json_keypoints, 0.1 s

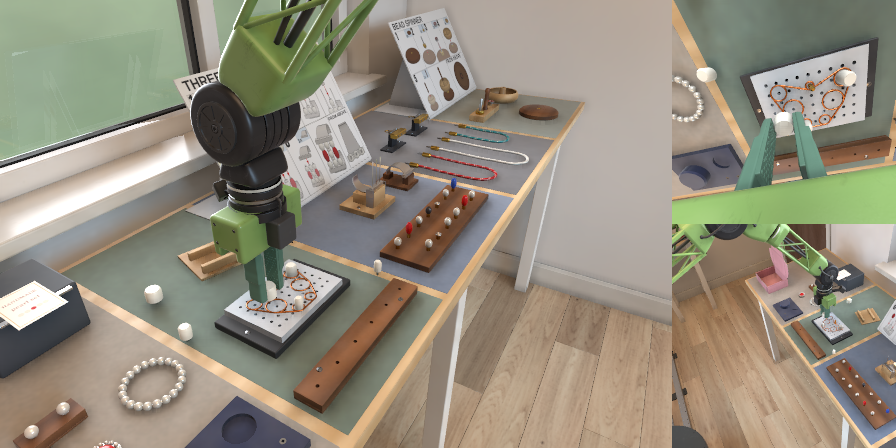R 1024 1 53, 0 1 -100, -1 -100 -1, 23. Camera 673 360 446, 48 -72 -50, -84 -54 -2
{"arm": {"points": [1023.5, 0.7, 173.3, 1023.8, 22.7, 53.4, 1023.6, -20.0, 53.1]}}

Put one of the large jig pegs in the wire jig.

{"arm": {"points": [1022.4, -12.5, 163.8, 1022.8, 6.7, 43.9, 1022.6, -31.2, 43.8]}}
